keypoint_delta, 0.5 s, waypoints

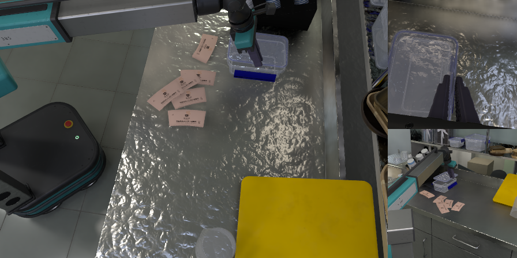R 241 864 660, 44 90 -8, -16 -1 -99, 11. Camera 991, 3 90 43, 100 -3 0

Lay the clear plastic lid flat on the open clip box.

R507502511499499491502499512
